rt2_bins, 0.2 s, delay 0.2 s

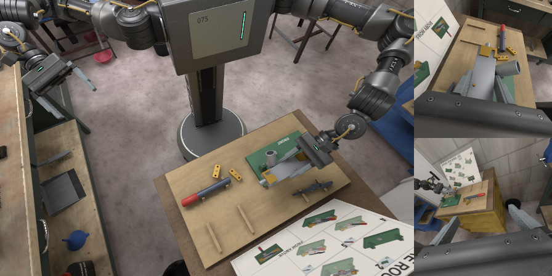R 255 -486 301, 76 42 -50, 36 -91 -21, 110. L 589 67 110, 12 -76 -64, -99 -15 0, 48. Camera 719 -231 752, -45 12 -89, 32 95 -4

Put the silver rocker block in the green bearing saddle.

0 128 128 128 128 128 128 0 120 137 122 129 128 128 167
